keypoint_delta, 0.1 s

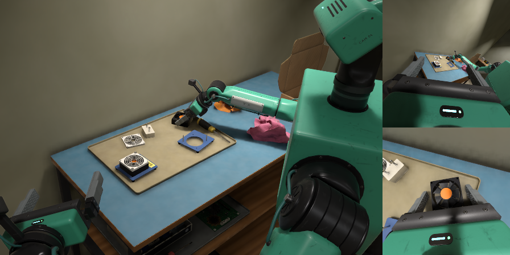R 5 825 1387, -63 75 22, 32 0 95, 97. L -194 438 479, -4 7 100, 94 -33 6, 110. Base. Camera 853, 3 53 84, 100 -5 0

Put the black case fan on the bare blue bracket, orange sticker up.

R500504499 L500500500501500500501499500 B500500500
